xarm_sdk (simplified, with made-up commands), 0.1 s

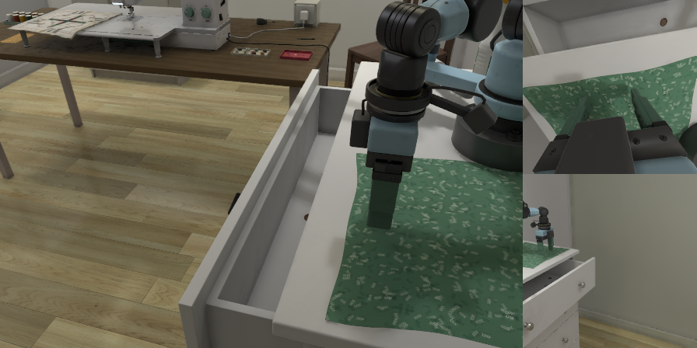R 305 -21 987, 0 0 -100, -83 -56 0, 75. Camera 707 226 1332, -53 -64 -56, -76 65 -3
arm.set_servo_cartesian([305.0, -21.4, 987.5, -179.8, -0.1, -56.1])
arm.set_gripper_position(678)

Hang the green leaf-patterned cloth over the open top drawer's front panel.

arm.set_servo_cartesian([306.2, -19.8, 974.5, -179.8, -0.1, -56.1])
